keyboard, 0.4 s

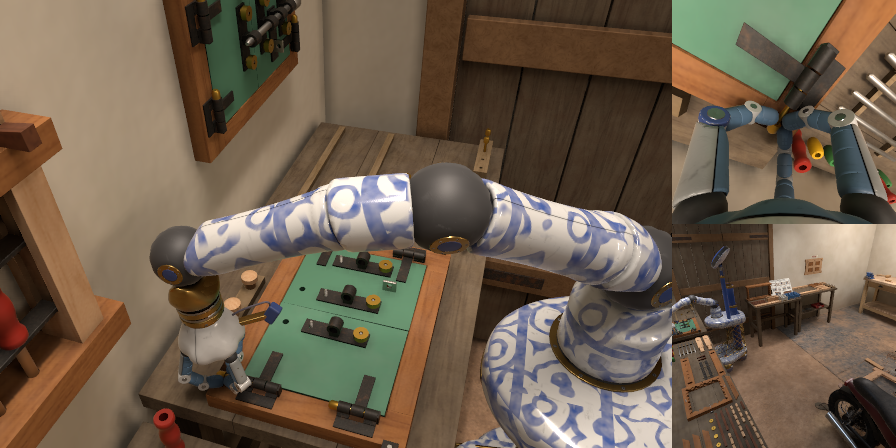R -170 722 507, 11 99 -3, -26 0 -97, 8, tips 0 -15 132, 5 4 131, -12 8 131. Base. Camera 1557, -1 64 77, 100 1 0

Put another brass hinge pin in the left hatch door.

> z13 thumb 0 -3 0 index 10 5 1 middle -2 1 0
